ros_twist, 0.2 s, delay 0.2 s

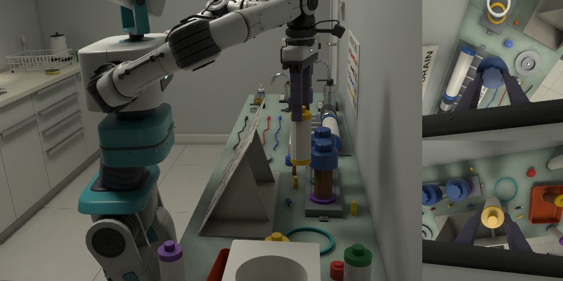R 504 -216 1118, -1 0 -100, -39 -92 0, 50. L 560 301 1067, 0 0 -100, -88 -47 0, 47. Base. Camera 392 -1307 1444, -10 94 -33, 99 8 -7

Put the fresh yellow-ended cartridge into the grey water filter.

right_twist: {linear: {x: 0.148, y: 0.149, z: 0.056}, angular: {x: 0.00, y: 0.01, z: 1.12}}
right_gripper: {position: 0.037}
left_twist: {linear: {x: 0.000, y: 0.000, z: 0.000}, angular: {x: 0.00, y: 0.00, z: 0.00}}
left_gripper: {position: 0.034}
cmd_vel: {linear: {x: 0.000, y: 0.000}, angular: {z: 0.00}}
